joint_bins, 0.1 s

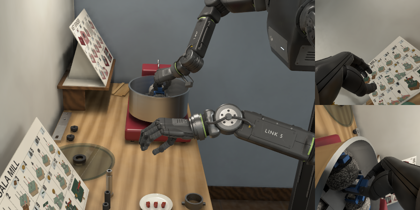R joints 73 61 -123 112 3 -70 78, 458 -356 196, 10 -56 -82, 99 10 5, 7, tips 13 25 104, 13 52 105, 6 38 53, -9 36 47, -18 35 43. L joints -14 39 0 121 3 -34 36, 501 310 303, 57 0 -82, -82 0 -57, 22, tips 12 -22 104, 18 -57 106, 3 -57 106, -11 -58 102, -23 -59 92. Torso joints 924. Base. Camera 520 1165 795, -3 -91 -40, -100 2 5

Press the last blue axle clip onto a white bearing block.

126 128 128 127 124 128 131 0 128 128 128 128 128 128 128 128 128 128 128 128 128 128 128 128 128 128 128 128 128 128 71 128 128 128 128 128 128 128 128 128 128 128 128 128 128 128 128 128 128 128
